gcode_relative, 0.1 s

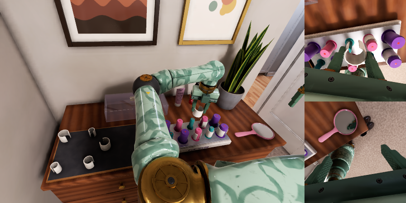R 495 -355 250, 0 0 -100, 0 -100 0, 110. L 504 76 150, 0 1 -100, -7 -100 -1, 44. Base. Camera -56 275 638, 77 4 -64, 10 -99 6

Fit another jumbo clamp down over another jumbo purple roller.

T2 G91 G1 X4.9 Y-22.7 Z-0.7 A0.0 B-0.2 C-0.4 S34.1
